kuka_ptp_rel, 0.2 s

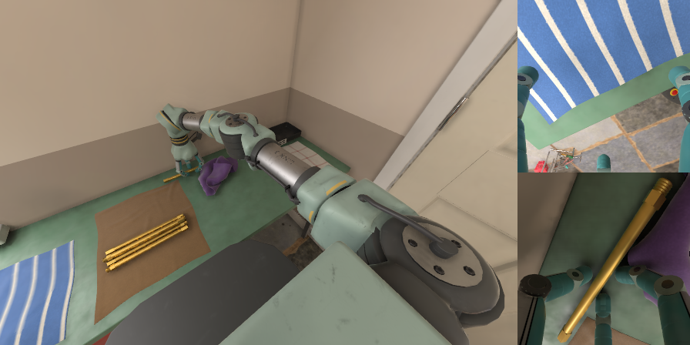R joints 87 5 -100 34 -113 94 1, 681 -113 756, 6 0 -100, -100 1 -6, 30, tips 0 -23 147, 19 12 147, -21 11 147. L joints 37 83 -36 120 -133 115 -94, 346 446 790, 0 0 -100, 0 -100 0, 142, tips 0 82 147, 71 -41 147, -71 -41 147. Torso joints 224. Base. Head -35 45. Camera 91 -44 1262, 58 -41 -71, -57 -82 0

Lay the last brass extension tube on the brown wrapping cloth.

R: GRIP(25.0)
R: SET_thumb({thumb_x 0.0, thumb_y 5.3, thumb_z -0.1})
R: SET_index({index_x -3.8, index_y -2.1, index_z 0.3})
R: SET_middle({middle_x 4.3, middle_y -1.9, middle_z -0.8})
